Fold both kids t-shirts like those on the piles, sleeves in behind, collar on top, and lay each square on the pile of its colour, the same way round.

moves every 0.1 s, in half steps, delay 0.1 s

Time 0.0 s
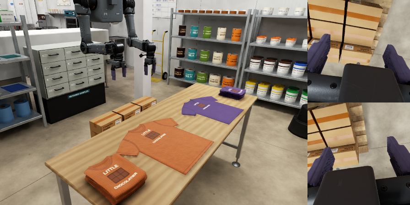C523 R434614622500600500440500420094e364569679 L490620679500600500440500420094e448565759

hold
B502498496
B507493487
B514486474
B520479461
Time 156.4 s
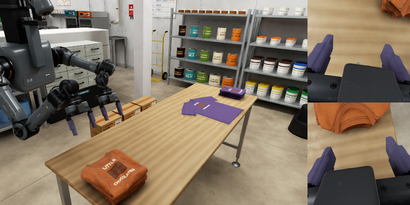C523 R417631463534588468433500426090e333644487 L443637510534587464427500431085e411596604

B507523500
B508528500
B509534500
B510539500
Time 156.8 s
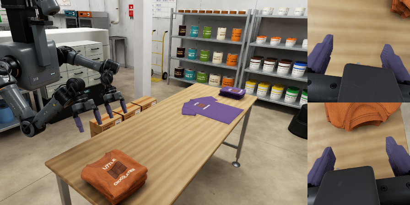C523 R424631472535588468433500426090e339644495 L450637518534587464427500431085e417596613

B512544500
B513548500
L501500501 B514552500
B515556501
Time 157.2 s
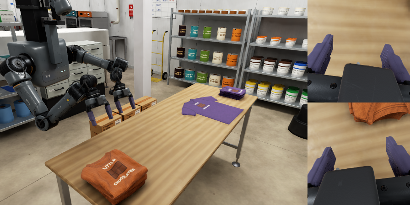C523 R435631488535588468433500426090e350644512 L461637535534587464427500431085e428596629

B516559501
B517561500
B518564500
B518566500
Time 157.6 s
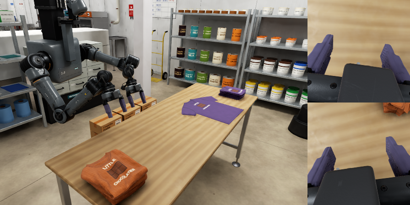C523 R451631511535588468433500426090e366644534 L477637557534587464427500431085e444596651

B519567500
B519568500
B519569500
B518569500
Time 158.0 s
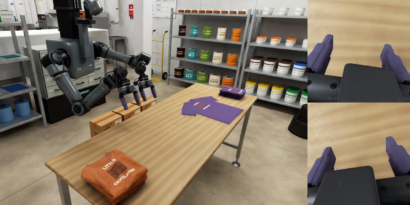C523 R470631536535588468433500426090e385644559 L495637583534587464427500431085e462596677

B518567500
B518566500
B518564500
B517562500
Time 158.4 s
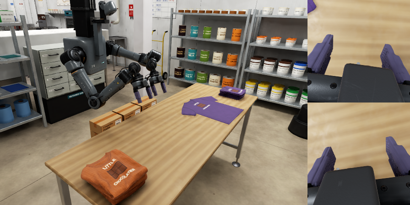C523 R488631562535588468433500426090e403644585 L514637609534587464427500431085e480596703

B516559500
B515556500
B515553500
B514549500
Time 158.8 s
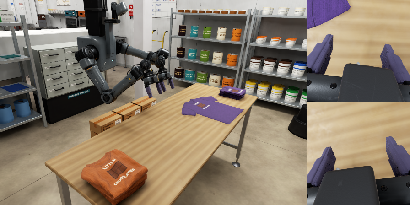C523 R504631585535588468433500426090e419644608 L530637631534587464427500431085e497596725

B512544500
B510539500
B509534500
B508528500
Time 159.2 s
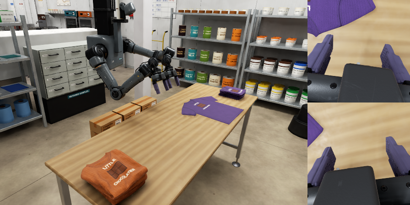C523 R516631602535588468433500426090e431644625 L542637649534587464427500431085e509596742

B506523500
B505518500
B503512500
B502506501
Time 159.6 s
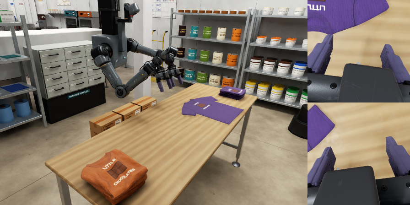C523 R522631610535588468433500426090e438644634 L548637657534587464427500431085e515596751

B503505506
B508512520
B515523538
B520532552
